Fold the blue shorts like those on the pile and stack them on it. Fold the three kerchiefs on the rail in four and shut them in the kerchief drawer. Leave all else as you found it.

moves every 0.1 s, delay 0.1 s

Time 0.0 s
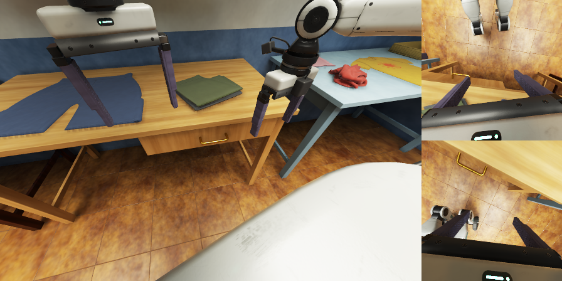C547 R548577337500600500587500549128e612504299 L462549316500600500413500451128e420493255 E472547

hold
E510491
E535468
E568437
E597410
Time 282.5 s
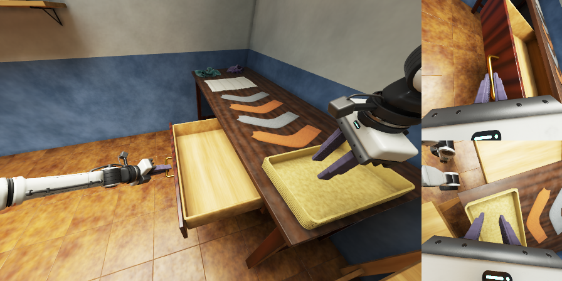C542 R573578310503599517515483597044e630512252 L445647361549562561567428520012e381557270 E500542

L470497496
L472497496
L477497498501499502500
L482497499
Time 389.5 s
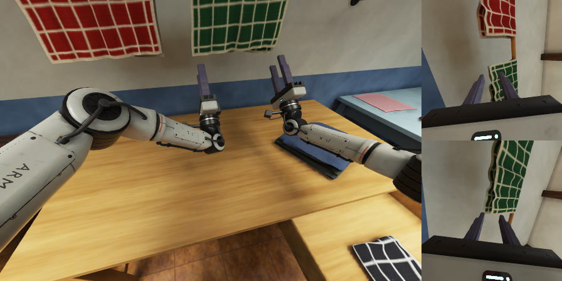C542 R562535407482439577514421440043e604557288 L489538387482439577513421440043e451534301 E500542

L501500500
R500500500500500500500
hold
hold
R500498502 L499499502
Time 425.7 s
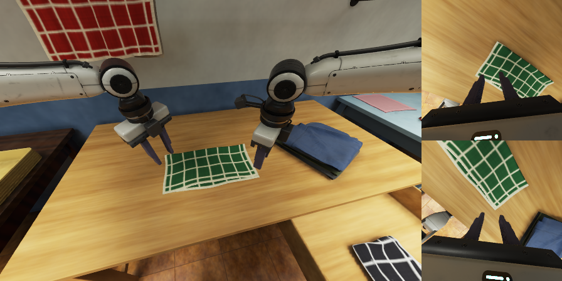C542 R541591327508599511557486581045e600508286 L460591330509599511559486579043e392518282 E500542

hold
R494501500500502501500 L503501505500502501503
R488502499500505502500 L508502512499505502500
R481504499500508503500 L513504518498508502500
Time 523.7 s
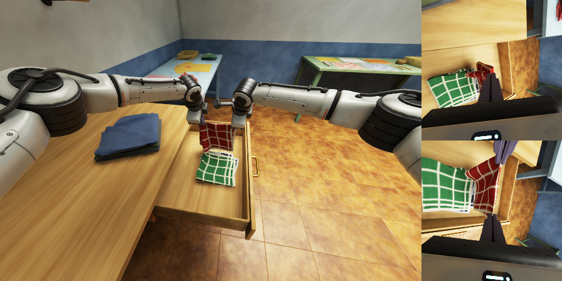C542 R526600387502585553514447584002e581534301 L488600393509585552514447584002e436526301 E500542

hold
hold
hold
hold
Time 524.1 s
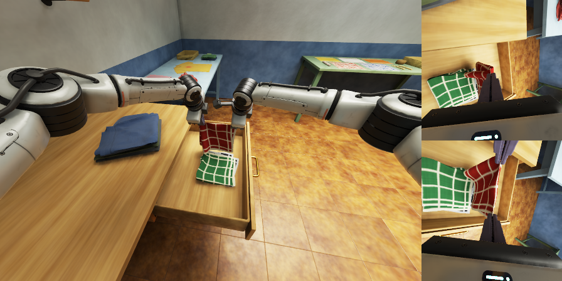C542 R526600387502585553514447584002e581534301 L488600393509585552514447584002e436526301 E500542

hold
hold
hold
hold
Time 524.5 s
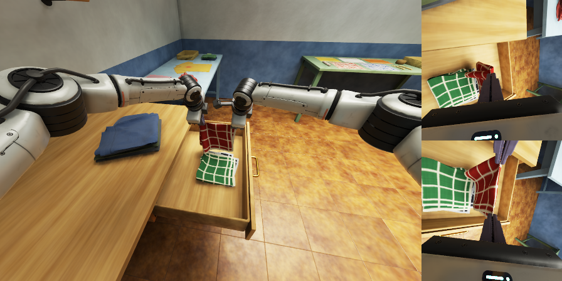C542 R526600387502585553514447584002e581534301 L488600393509585552514447584002e436526301 E500542

hold
hold
R500502503 L500502503
R500505506501500499500 L499506506
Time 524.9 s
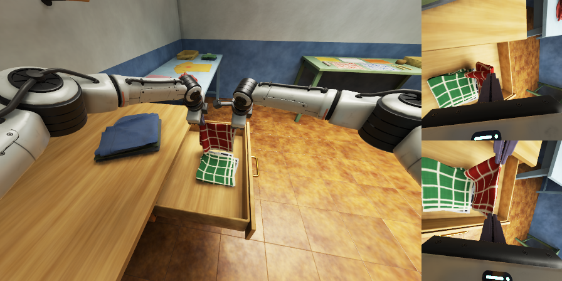C542 R526600387502585553514447584002e581534301 L488600393509585552514447584002e436526301 E500542

R500510508 L499511507501500500500
R500514508502500500500 L500514507
R502516504502501500500 L502515504
R505516499501501499500 L506516498501500500500
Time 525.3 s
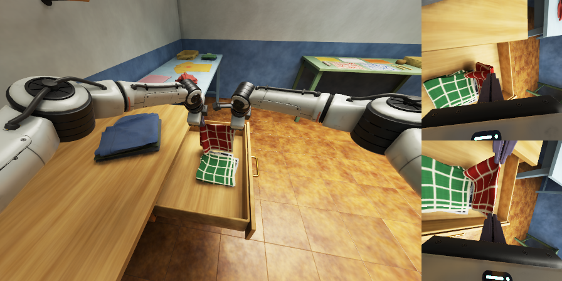C542 R526604390502584554514446583002e578537302 L488604396509584553514446583002e438530302 E500542

R507514494e506501499 L507515494
R507514490500500499500e508500498 L506514491
R505511488e510503497 L504512488
R504509486e509503498 L503509485501500500500
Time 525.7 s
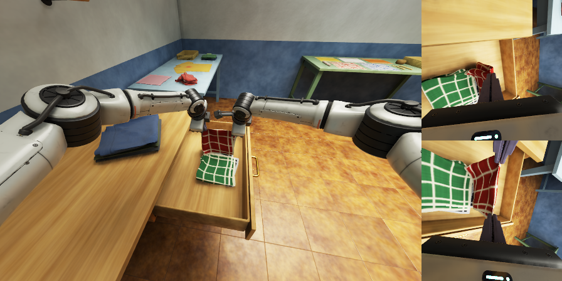C542 R528610388503583555513445582002e581538302 L491610394509584554514446583002e439533302 E500542

R502508484 L503507484
R503508484501500499500 L502507484e496490499
R502508484 L501508484500500500500e496491499
R501509484501501500500 L501509484
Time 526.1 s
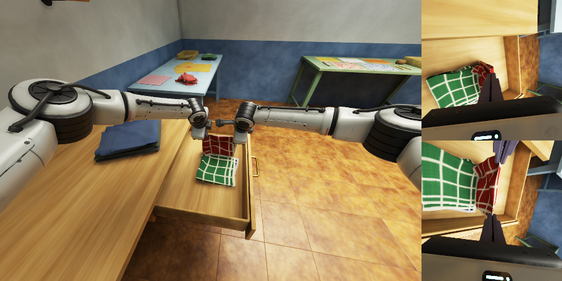C542 R530614382504583556513444582002e585540300 L492614387509583555514445582002e437530302 E500542

R500510485 L500509485
R499509486500501499500 L499509485501500500500e491503500
R498509485 L498510485e486507499
R497510485501500499500 L497510485
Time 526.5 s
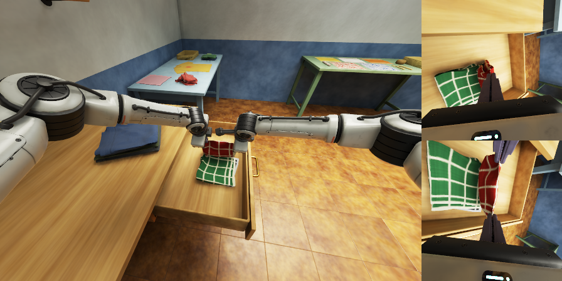C542 R530618375505582556514443581002e588541299 L492618381509583555514444582002e433529301 E500542

R498510485501500499500 L497510486
R498511485 L498510486501500500500
R498511486 L497511486
R498511487 L497512486
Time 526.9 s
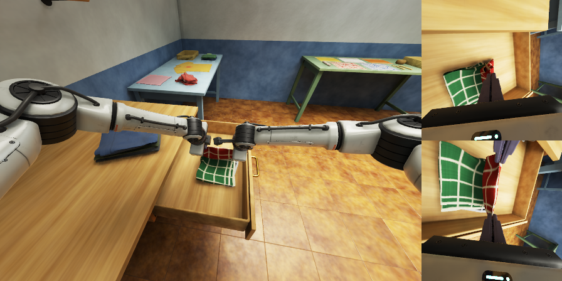C542 R529623368506582557513443581002e589543299 L491623374509582556514443581002e430531301 E500542

R498511487501500500500 L498512486
R498512487 L498512487501500500500
R498512487 L497511487
R497512486 L497511487
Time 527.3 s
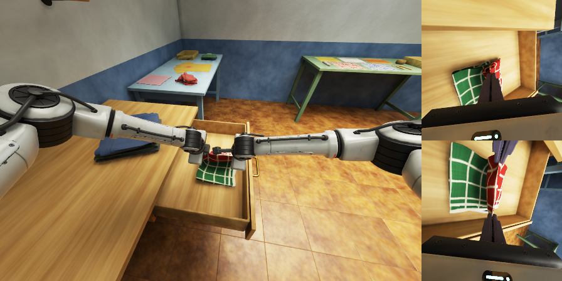C542 R528628362506581558513442580002e590546298 L490628368509582557514442580002e427533301 E500542

R497512487501500499500 L497512487
R497512487e498505500 L498512487501500500500
R498512487501500500500e498505500 L498512486
R497511487501500500500e499503500 L497512487502500500500e489517498
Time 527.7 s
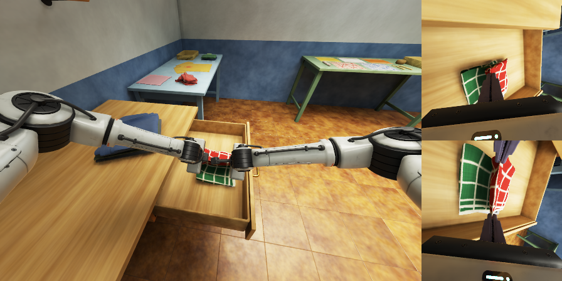C542 R527633356506581559513441580002e589549298 L489633362509581558514442580002e425535301 E500542

R497511487502500500500e496508500 L496512487
R497511487e497511499 L497511487501500499500
R497512486501500499500 L497511487501500499500
R498511487 L497511487502500500500
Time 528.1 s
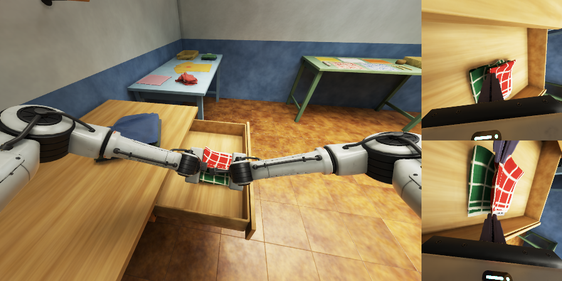C542 R526638351506579560513439578002e589552298 L488638356510580559513440579002e422541300 E500542

R498511486501500500500 L497511486
R498511487 L498511486
R498509489 L498509489
R499506492 L498507493
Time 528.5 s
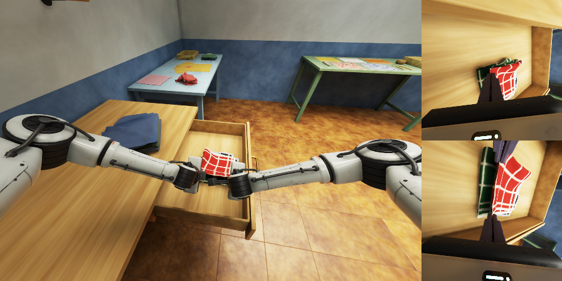C542 R525643345507579561513438578002e588557297 L487643350510579561513438578002e420546299 E500542

R499503496 L499503496
R500501499
L500500500
hold
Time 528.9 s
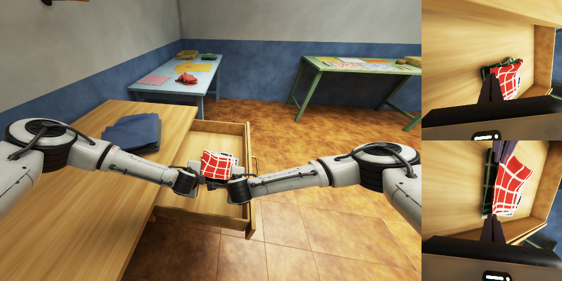C542 R524645343507579561513438578002e587558297 L487645348510579561513439578002e420547299 E500542

R500500500
hold
R500500500500500500510 L500500500500500500510
R500499499500500500506 L500499500500500500507
R500499499500500500512 L500498500500500500513
R499498499 L500498499
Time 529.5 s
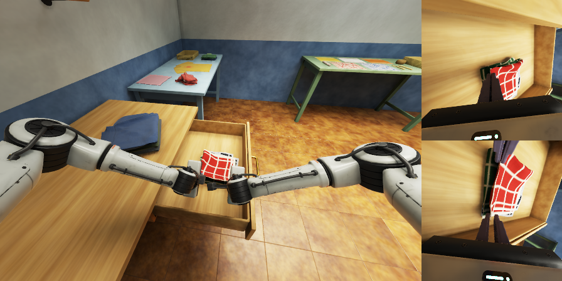C542 R524644342507579561513439578011e587558297 L487644348510579561513439578002e420547299 E500542

R499498499500501500516 L500498499500500500518
R499498499 L500498499
R500498499 L500498500
hold
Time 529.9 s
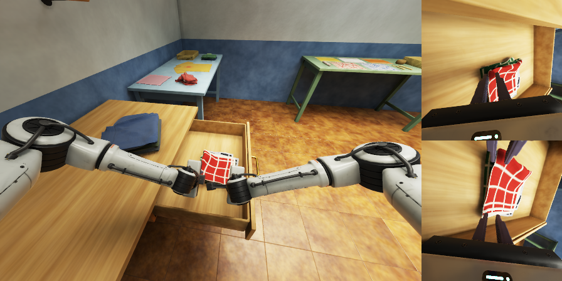C542 R524644342507579561513439578023e587558297 L487644348510579560513439578022e419546299 E500542

hold
hold
R499498497 L499497497
R499495494 L499494494
R498491491501499500500 L499491491501499499500
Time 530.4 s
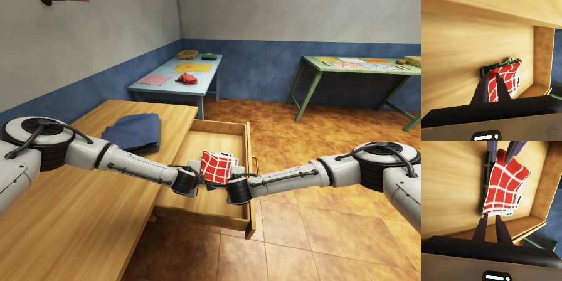C542 R524643341507579561513439578023e587558297 L486643347510579560513439578022e419546299 E500542

R498489490 L498489490
R498487490499500500500 L498488489499500500500
R498486491e500491502 L498487490
R498486491498501500500e499489503 L499486491498500501500
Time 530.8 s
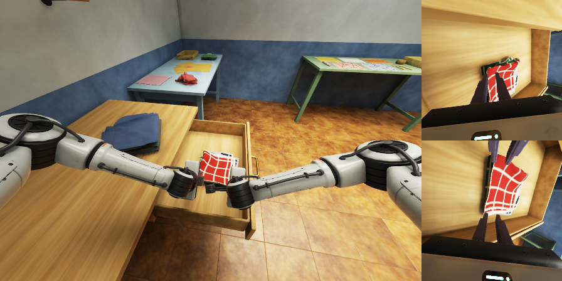C542 R523638337506579561513438578023e588556297 L486638343510579561512438578022e416544298 E500542

R499485492498501499500 L499485492
R499484493498500499500e499494501 L498484494498500500500e497484499
R500484494498500500500e501490501 L498484495497500500500
R501484495497500500500e502488501 L498484497497500501500
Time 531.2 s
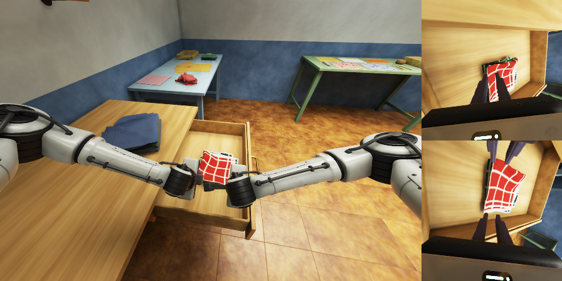C542 R523632334508580559513440579023e588552298 L485632340510580559513440579022e415538298 E500542

R501484496497501500500 L497484498497500501500
R501484497497501500500 L497484498497500500500
R501484497497500500500 L497484497497500500500
R502484497497500500500 L497484498497500501500
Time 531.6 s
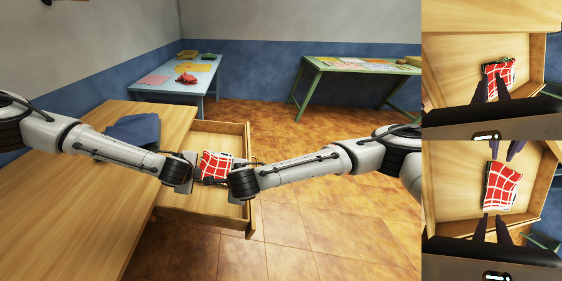C542 R523624332508583556514444582023e590547298 L484624339509583555513444582022e413531297 E500542

R502484497497500500500 L497484499497500501500
R503484498497500500500 L496484499
R503484498497501500500 L496484499498500500500
R503487499498501500500 L497487499497500500500
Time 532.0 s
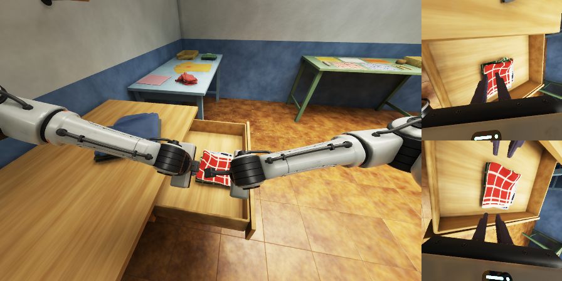C542 R524617330508585552513448584023e592543297 L483617338509585552513447584022e410525295 E500542

R502491500499500500500 L498491499
R501496500499500500500
L499499500
hold
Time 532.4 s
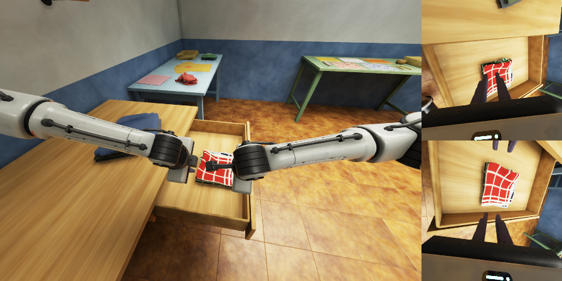C542 R525613330508586550514450585023e594540297 L482613337509586550513449585022e408523294 E500542

L500500500
R501500500 L500499500500500501504
R505500499501499501500 L498497499499498501500
R511500497502498503495 L496494499498497500512
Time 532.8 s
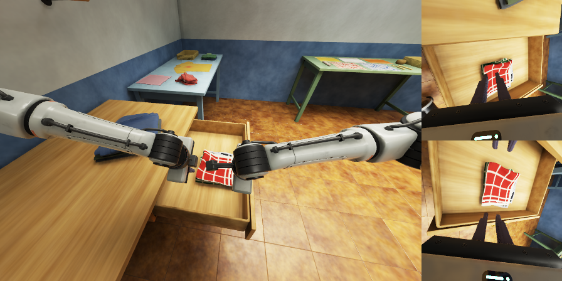C542 R525613330508586550514450585023e594540297 L481613337508587549514450585022e409522294 E500542

R518500494502497505500 L492489498498496500500
R523500492502496506493 L487484497497494501510e494486494
R525500492503495507500 L484481496497493501500e492484492
R525500492503495508497 L482480495497493501507e489486490
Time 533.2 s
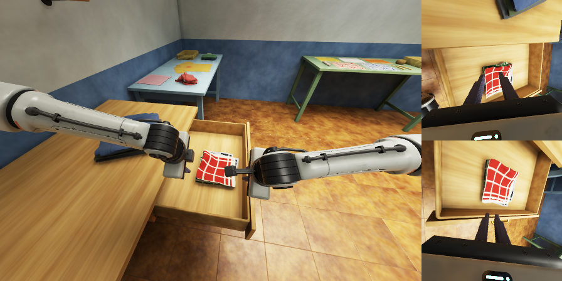C542 R534613328498585553514448584016e606541290 L477607336504588547507453588042e407519292 E500542

R523501492503495507500 L480480494496494501500e486487488
R521501493503495507497 L479480494496494501511
R518502493503496507500 L480480493498496500500
R517506493503496506500 L481481492499498500509
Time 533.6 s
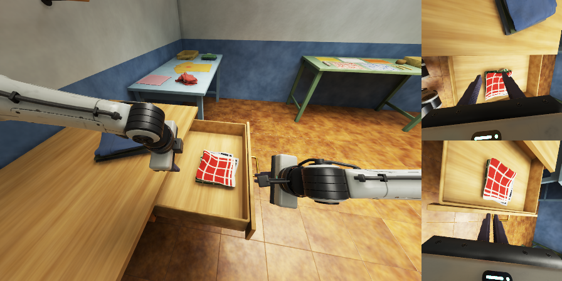C542 R544613324485581556513445583009e624542272 L468598333499591542499458591060e401513287 E500542

R516510494503495506500 L480481491
R515513495503496506500 L480482490500500501508
R513516495503496505500 L480482489
R511517495503496505491 L480483489500500500510
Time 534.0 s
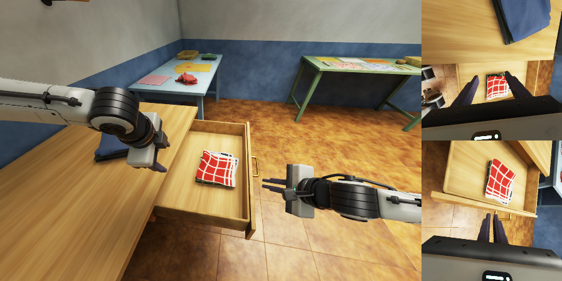C542 R550618322474577558513443581009e633543255 L460590329499591542499458591077e392510279 E500542

R510518496503496505500 L480483489
R508519497503496505500 L480484488500500500511
R504521498503496505500 L479485488e483499477
R500523499502497505500 L477486488499500501512
